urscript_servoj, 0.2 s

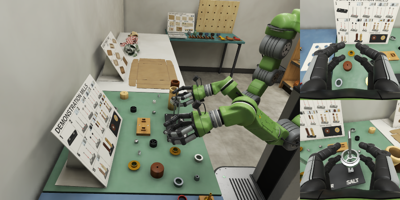R joints -33 -7 29 106 -15 -89 150, 591 -56 955, 90 -17 -40, -18 -98 0, 42, tips 18 -29 147, 18 29 146, -18 31 147, -18 -31 147. L joints 15 -19 73 73 42 -77 94, 663 276 1013, 90 -8 -44, -9 -100 0, 24, tips 18 20 147, 18 -20 147, -18 -20 147, -18 20 146. Torso joints 614. Base. Camera 764 823 1480, -4 -85 -52, -100 2 5
servoj([-0.5770, -0.1186, 0.5141, 1.8584, -0.2627, -1.5518, 2.6143]) # right
rq_move(169) # right
set_thumb([0.018, -0.029, 0.147]) # right
set_index([0.018, 0.029, 0.146]) # right
set_middle([-0.018, 0.031, 0.147]) # right
set_ring([-0.018, -0.031, 0.147]) # right
servoj([0.2647, -0.3267, 1.2671, 1.2717, 0.7256, -1.3464, 1.6427]) # left
rq_move(207) # left
set_thumb([0.018, 0.020, 0.147]) # left
set_index([0.018, -0.020, 0.147]) # left
set_middle([-0.018, -0.020, 0.147]) # left
set_ring([-0.018, 0.020, 0.146]) # left
set_torso([0.614])
set_base([0.000, 0.000, 0.0000])

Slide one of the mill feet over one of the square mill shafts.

servoj([-0.5758, -0.1472, 0.4580, 1.8334, -0.3257, -1.4448, 2.6485]) # right
set_middle([-0.018, 0.003, 0.139]) # right
set_ring([-0.018, -0.003, 0.138]) # right
set_middle([-0.018, -0.020, 0.146]) # left
set_ring([-0.018, 0.020, 0.147]) # left
set_base([0.000, 0.000, -0.0003])
